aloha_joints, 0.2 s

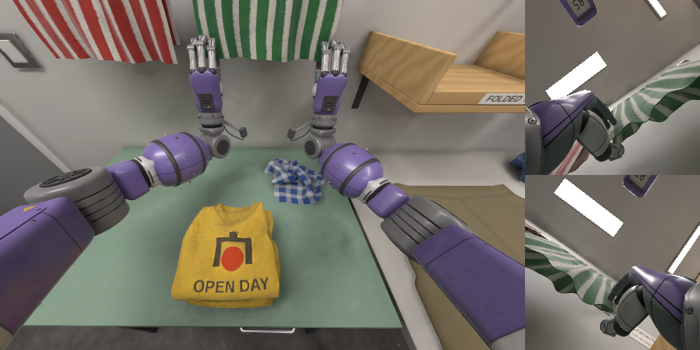R joints 85 20 -52 59 -122 -74 151, 695 -149 1154, 81 0 59, -59 0 81, 37, tips 15 19 125, 21 70 125, 4 71 125, -12 71 122. L joints 98 22 -81 60 -98 -86 143, 692 118 1161, 81 -1 59, 59 0 -81, 36, tips 15 -20 124, 21 -71 125, 4 -72 125, -13 -72 121. Torso joints 368. Base. Head 0 45. Camera 186 0 1249, 71 0 -71, 0 -100 0
[1.718, 0.392, -1.409, 1.055, -1.712, -1.499, 2.496, 0.38, 0.015, -0.020, 0.124, 0.021, -0.071, 0.125, 0.004, -0.072, 0.125, -0.013, -0.072, 0.121, 1.486, 0.345, -0.899, 1.035, -2.136, -1.287, 2.638, 0.39, 0.015, 0.019, 0.125, 0.021, 0.070, 0.125, 0.004, 0.071, 0.125, -0.012, 0.071, 0.122, 0.368, 0.000, 0.000, 0.000, -0.001, 0.784]

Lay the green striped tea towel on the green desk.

[1.718, 0.392, -1.409, 1.055, -1.712, -1.499, 2.496, 0.31, 0.015, -0.024, 0.124, 0.021, -0.067, 0.125, 0.004, -0.068, 0.125, -0.013, -0.067, 0.121, 1.486, 0.345, -0.899, 1.035, -2.136, -1.287, 2.638, 0.30, 0.015, 0.024, 0.125, 0.021, 0.066, 0.125, 0.004, 0.066, 0.125, -0.012, 0.066, 0.122, 0.368, 0.000, 0.000, 0.000, -0.002, 0.783]
